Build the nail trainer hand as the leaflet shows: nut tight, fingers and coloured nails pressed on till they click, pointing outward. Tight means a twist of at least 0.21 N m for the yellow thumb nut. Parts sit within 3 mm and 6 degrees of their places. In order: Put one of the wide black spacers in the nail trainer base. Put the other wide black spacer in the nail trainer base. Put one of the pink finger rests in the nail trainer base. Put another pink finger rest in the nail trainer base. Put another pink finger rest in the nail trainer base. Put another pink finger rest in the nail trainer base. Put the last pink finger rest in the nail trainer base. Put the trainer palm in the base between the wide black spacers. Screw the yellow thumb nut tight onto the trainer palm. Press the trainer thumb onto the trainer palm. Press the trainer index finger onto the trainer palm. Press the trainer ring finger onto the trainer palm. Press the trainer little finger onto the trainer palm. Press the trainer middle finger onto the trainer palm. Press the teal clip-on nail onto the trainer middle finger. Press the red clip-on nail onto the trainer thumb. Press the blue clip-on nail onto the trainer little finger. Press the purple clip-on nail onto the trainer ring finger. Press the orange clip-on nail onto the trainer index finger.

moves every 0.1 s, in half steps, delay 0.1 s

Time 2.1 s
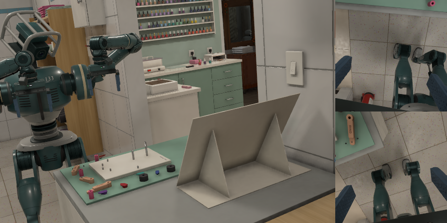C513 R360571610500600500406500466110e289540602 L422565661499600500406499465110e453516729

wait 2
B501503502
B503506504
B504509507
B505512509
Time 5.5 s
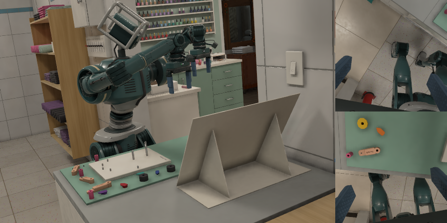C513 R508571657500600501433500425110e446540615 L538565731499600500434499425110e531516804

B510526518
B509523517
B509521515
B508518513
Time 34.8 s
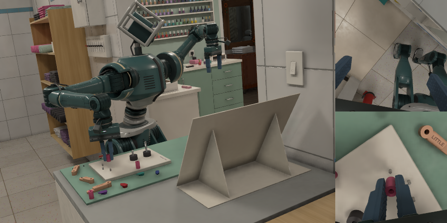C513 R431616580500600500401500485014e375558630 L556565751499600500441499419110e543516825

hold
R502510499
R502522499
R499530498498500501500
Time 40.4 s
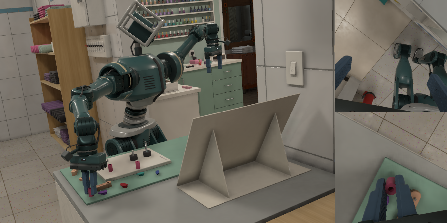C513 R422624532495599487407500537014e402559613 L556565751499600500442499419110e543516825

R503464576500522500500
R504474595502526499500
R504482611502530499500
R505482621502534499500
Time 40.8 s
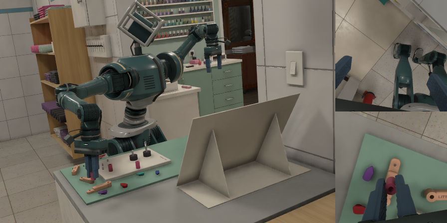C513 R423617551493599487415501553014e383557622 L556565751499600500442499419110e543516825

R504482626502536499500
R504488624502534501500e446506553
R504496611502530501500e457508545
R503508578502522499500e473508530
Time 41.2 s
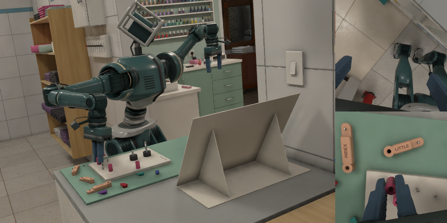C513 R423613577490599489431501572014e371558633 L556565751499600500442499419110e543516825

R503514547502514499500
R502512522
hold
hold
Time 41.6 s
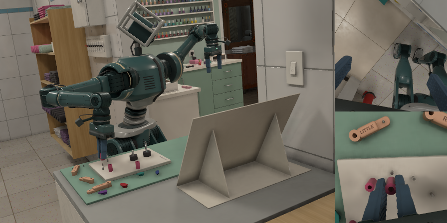C513 R424615586489599491437500578014e369559636 L556565751499600500442499419110e543516825

R499502498
R497510497
R495520497
R495528497
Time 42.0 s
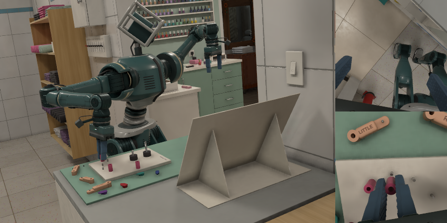C513 R423617586489599491437500578014e369559636 L556565751499600499442499419110e543516825

R497530497
R499524498499500498500
R500518500
R500514500
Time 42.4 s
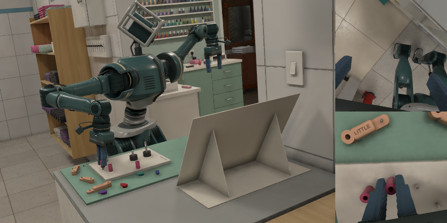C513 R423623585490599491437500578014e369558636 L556565751499600499441499419110e543516825

R500514500
hold
R500502500
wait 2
R500502500500500500512
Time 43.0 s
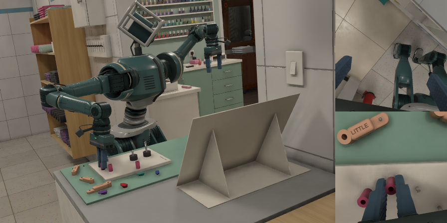C513 R423625585490599491437501578014e369558635 L556565751499600499442499419110e543516825

hold
hold
hold
R500490500
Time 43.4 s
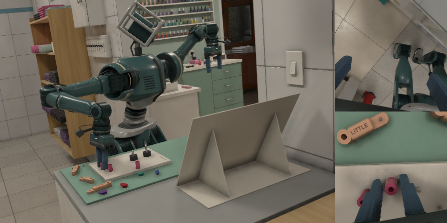C513 R423625585490599491437501578026e369558635 L556565751499600499442499419110e543516825

R500474500
R502454499
R506432500
R533436505
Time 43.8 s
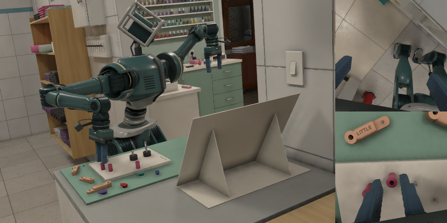C513 R423615585490599491437501578026e369558636 L556565751499600499442499419110e543516825

R577462509502500499500
R613486512503500497500
R624502513503500497500
R627506514503500497500
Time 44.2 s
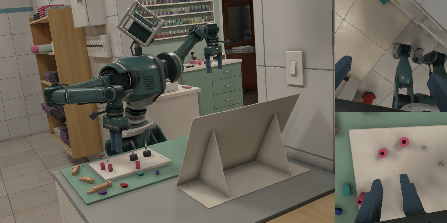C513 R445611588491599493437500578026e381557624 L556565751499600500442499419110e543516825

R627508514503500495500
R627508514503500495506e595492448 Le501500502
R625508515503500495500
R627506514
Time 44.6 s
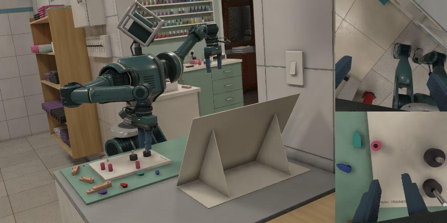C513 R469612591494600495437500578032e397557615 L556565751499600500442499419110e543516825

R627510514503500495500
R627510514503500495500
R625508515503500495500
R625508515
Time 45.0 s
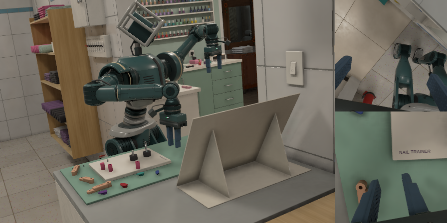C513 R496614595496600497438500578032e421556608 L556565751499600500442499419110e543516825

R627508514503500495500e618500506
R622510513
R616514513501500496500
R594518511501498496500
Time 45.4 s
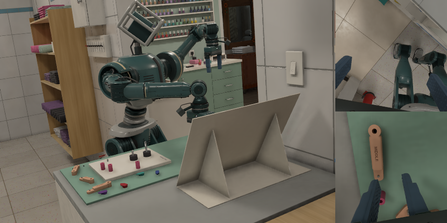C513 R526617598499600499438500578032e453557612 L556565751499600499442499419110e543516825

R562520505
R530516502499500498500
R510508499
hold
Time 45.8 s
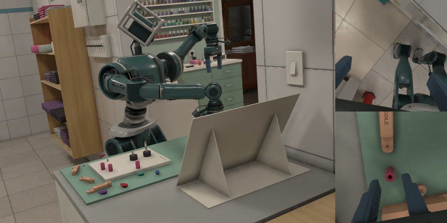C513 R535620600499600500438500578032e462559616 L556565751499600500442499419110e543516825

R499500498
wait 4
R499500498
hold
hold
hold
R498510501
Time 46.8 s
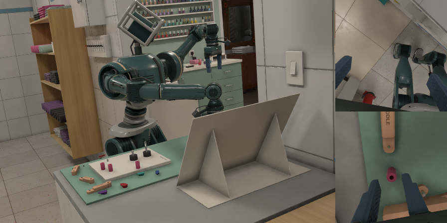C513 R535620599500600500437500578032e462559616 L556565751499600499442499419110e543516825

R498520501
R498530501
R500534500
R500532500
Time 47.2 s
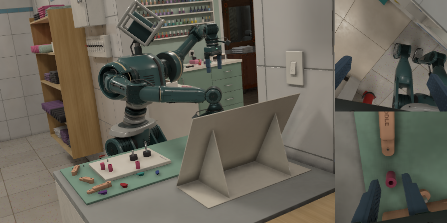C513 R535626599500600500437500578032e462562616 L556565751499600499442499419110e543516825

R500522500
R500512500
hold
hold
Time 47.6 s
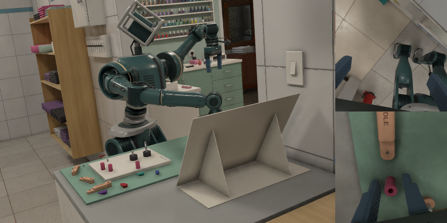C513 R535629599500600500437500578032e462563616 L556565751499600499442499419110e543516825

R500500500502500499468
hold
R500500500500500500500
hold
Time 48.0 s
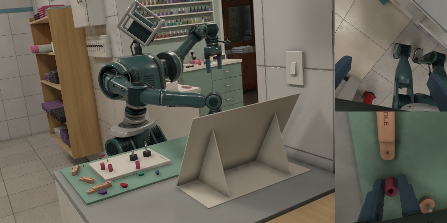C513 R535629599500600500437500578017e462563616 L556565751499600499442499419110e543516825

hold
hold
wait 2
R499484498
R491468498
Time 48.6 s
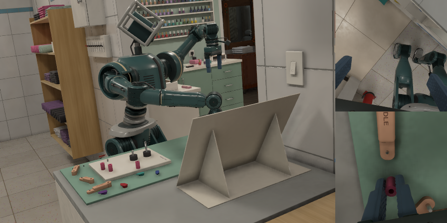C513 R535629599500600500437500578014e462563616 L556565751499600499442499419110e543516825

R465458500
R431458499
R403466496
R387480497
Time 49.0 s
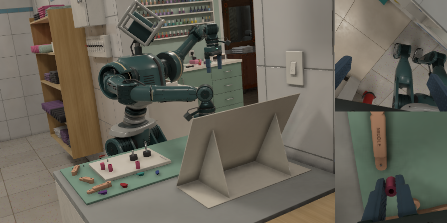C513 R522619599501600500437501578014e447559610 L556565751499600499442499419110e543516825

R381486496
R381488496
R381488496
R381486496
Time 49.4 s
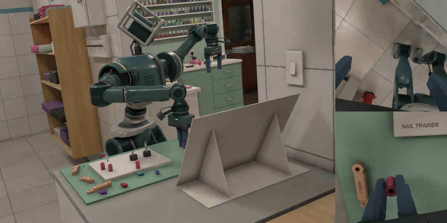C513 R496616598501600500437501578014e421557608 L556565751499600499442499419110e543516825

R379486497
R379488497
R381488498
R381488498
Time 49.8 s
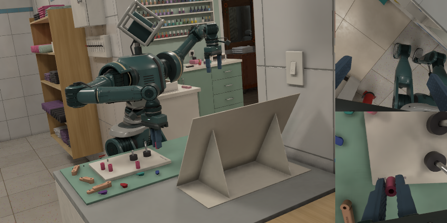C513 R470613597501600500437500578014e396557615 L556565751499600499442499419110e543516825

R381492496
R379498497e408506563
R381500498e414512570 Le499506498
R383500498e423508574
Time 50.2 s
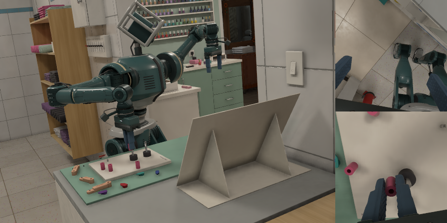C513 R444612596500600500437500578014e376558629 L556565751499600500441499419110e543517825

R389506498e435504572
R399514497e448502565
R429516497e466502547
R458516497e481502528
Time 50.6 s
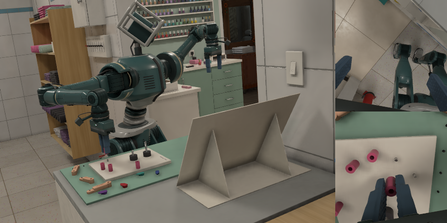C513 R424614595501600500437500578014e365558640 L556565751499600499442499419110e543516825

R483512499
hold
hold
hold
hold
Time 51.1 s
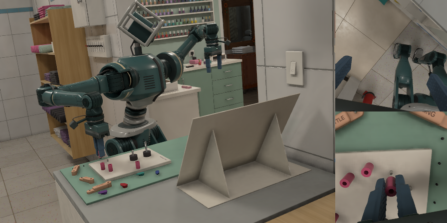C513 R421616595500600500437500578014e363558644 L556565751499600499442499419110e543516825

hold
hold
R501500502
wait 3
R500510500
R500522500
